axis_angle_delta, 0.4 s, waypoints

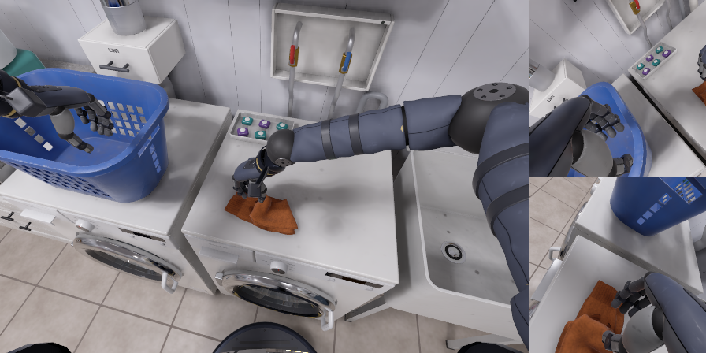R 485 32 184, -8 -14 -99, 45 88 -16, 34, tips 15 23 124, 21 71 126, 4 71 125, -12 72 122, -28 74 109. L 479 331 407, 0 0 -100, -94 34 0, 32, tips 15 -23 124, 21 -70 125, 4 -70 125, -12 -71 122, -27 -73 109. Base. Head 0 54. Camera 123 1 767, 59 0 -81, 0 -100 0

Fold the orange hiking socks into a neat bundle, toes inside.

right position: -3.3 -8.5 -0.4; rotation: 0.67 -0.20 0.71 28.6; gripper: 4.2; thumb: 0.0 -0.5 0.0; index: 0.0 0.4 0.0; middle: 0.0 0.4 0.0; ring: 0.0 0.4 0.0; little: 0.0 0.4 0.0
left position: 0.0 0.0 0.0; rotation: 0.95 0.18 0.25 0.1; gripper: 3.2; thumb: 0.0 0.0 0.0; middle: 0.0 0.0 0.0; little: 0.0 0.0 0.0
base: 0.0 0.0 0.0
